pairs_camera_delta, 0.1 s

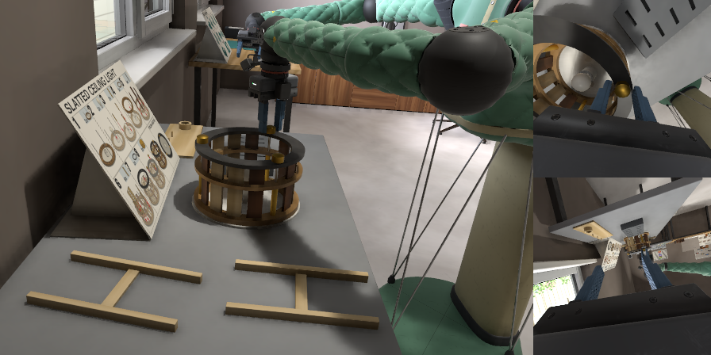R -64 -452 1704, -11 75 -65, 99 10 -6, 66. L 9 -123 1112, -7 91 41, 78 -20 59, 36. Camera 1259, 8 -91 -41

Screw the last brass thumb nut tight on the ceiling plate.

R: position x=+0 y=+0 z=+0 | L: position x=+0 y=-2 z=+0
